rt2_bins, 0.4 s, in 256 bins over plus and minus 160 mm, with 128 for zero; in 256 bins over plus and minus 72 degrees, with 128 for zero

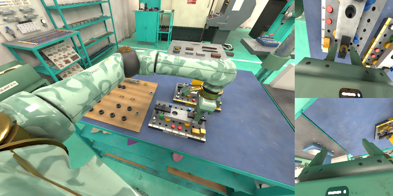R 533 -305 1059, 48 0 -87, 0 100 1, 110. L 511 11 937, 0 1 -100, 96 26 0, 40. Base. Camera 156 43 1323, 59 38 -71, 54 -84 0

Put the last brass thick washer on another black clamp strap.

0 128 128 128 128 128 128 0 128 128 137 128 128 128 163 128 128 128
